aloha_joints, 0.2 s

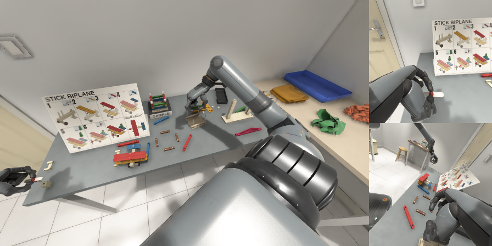R joints -2 62 20 113 102 -96 -38, 429 -376 189, -16 8 -98, 46 89 -1, 12, tips 17 26 108, 26 67 109, 6 44 75, -13 40 67. L joints 61 84 -82 93 136 -26 -7, 604 319 95, -7 -54 -84, -99 13 0, 2, tips 16 -32 108, 25 -55 110, 6 -45 63, -13 -42 57. Torso joints 637. Base. Camera 111 -49 609, 52 -41 -75, -62 -78 0
[1.070, 1.470, -1.426, 1.615, 2.375, -0.446, -0.120, 0.02, 0.016, -0.032, 0.108, 0.025, -0.055, 0.110, 0.006, -0.045, 0.063, -0.013, -0.042, 0.057, -0.031, 1.078, 0.342, 1.972, 1.786, -1.670, -0.659, 0.13, 0.017, 0.026, 0.108, 0.026, 0.067, 0.109, 0.006, 0.044, 0.075, -0.013, 0.040, 0.067, 0.637, 0.000, 0.000, 0.000]

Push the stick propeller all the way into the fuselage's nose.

[1.066, 1.446, -1.420, 1.581, 2.379, -0.460, -0.127, 0.00, 0.018, -0.041, 0.104, 0.024, -0.046, 0.104, 0.006, -0.045, 0.063, -0.013, -0.041, 0.058, -0.007, 1.081, 0.315, 1.953, 1.780, -1.667, -0.659, 0.13, 0.017, 0.026, 0.108, 0.025, 0.066, 0.109, 0.006, 0.044, 0.075, -0.013, 0.040, 0.067, 0.637, 0.016, 0.000, 0.011]
